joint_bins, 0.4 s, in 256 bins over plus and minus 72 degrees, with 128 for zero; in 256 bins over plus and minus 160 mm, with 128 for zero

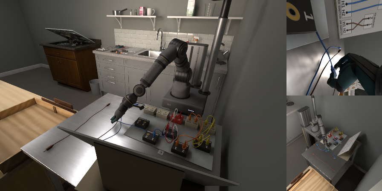R joints 3 33 -20 103 56 -6 -90, 559 -234 124, 4 -61 -79, 100 7 0, 1, tips 15 29 89, 15 47 92, 5 38 53. Torso joints 548. Base. Camera 1025 187 621, -78 -40 -49, -47 88 1

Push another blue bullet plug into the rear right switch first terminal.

110 117 107 138 129 135 127 0 128 128 128 128 128 128 128 128 128 128 128 128 128
